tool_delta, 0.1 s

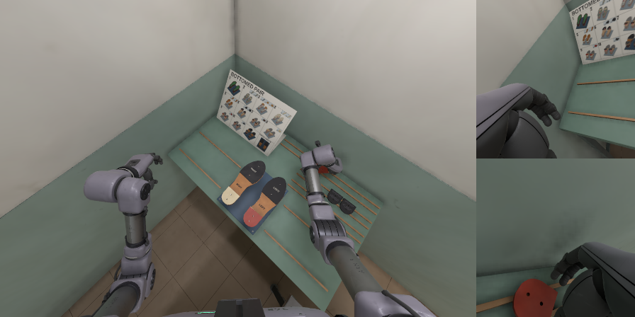R 467 802 294, 0 100 0, 100 0 1, 58, tips 15 10 125, 24 83 125, 5 84 125, -11 40 66, -27 38 60. L -320 594 199, 0 100 0, 4 0 -100, 63, tips 15 -7 124, 24 -86 125, 5 -86 125, -11 -40 66, -27 -38 59. Base. Camera 1652, 0 92 39, 100 0 0

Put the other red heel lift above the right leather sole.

R501501510499500500499t500500500i500500500m500500500r500500501l500500500 L500500500500500500501t500500500i500500500m500500500r500500500l500500500
